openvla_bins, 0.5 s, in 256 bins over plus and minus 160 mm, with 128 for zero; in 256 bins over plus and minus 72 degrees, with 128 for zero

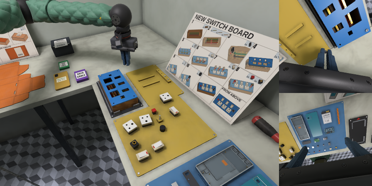R 265 152 191, 5 74 67, 42 59 -69, 110. L -62 -148 762, 6 74 67, -94 -19 29, 8. Base. Camera 489, -6 -74 -67

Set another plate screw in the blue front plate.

128 128 128 128 128 128 255 100 133 131 123 63 70 1 128 128 128
